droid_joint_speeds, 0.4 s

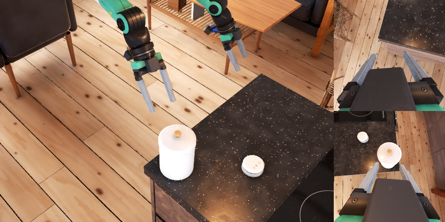R joints 28 -51 133 -1 -47 2, 133 -274 224, 50 -28 -82, -49 -87 0, 60. L joints 0 -20 84 0 -35 0, 238 200 64, 48 0 -88, 0 -100 0, 80. Torso joints 632. Base. Camera 483 -981 1013, -30 63 -72, 91 42 0

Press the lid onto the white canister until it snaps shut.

done
